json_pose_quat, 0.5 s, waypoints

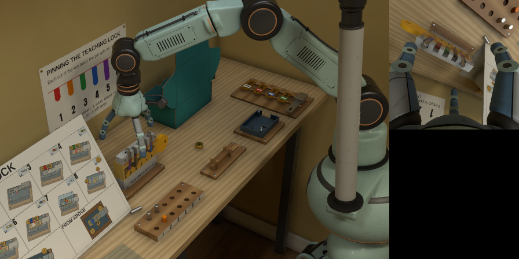R 475 367 165, 0 0 -100, -2 100 0, 142, tips 0 -83 147, 71 41 147, -71 41 146. Base. Camera -421 1337 1101, 47 -67 -57, -82 -58 0
{"arm": {"position": [0.475, 0.367, 0.165], "rotation": [0.001, -0.009, 1.000, 0.000], "gripper": 0.142, "thumb": [0.000, -0.083, 0.147], "index": [0.071, 0.041, 0.147], "middle": [-0.071, 0.041, 0.146]}, "base": [0.000, 0.000, 0.000]}

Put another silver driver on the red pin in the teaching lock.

{"arm": {"position": [0.461, 0.378, 0.165], "rotation": [0.001, 0.022, 1.000, 0.000], "gripper": 0.118, "thumb": [0.000, -0.068, 0.147], "index": [0.055, 0.032, 0.147], "middle": [-0.055, 0.031, 0.147]}}
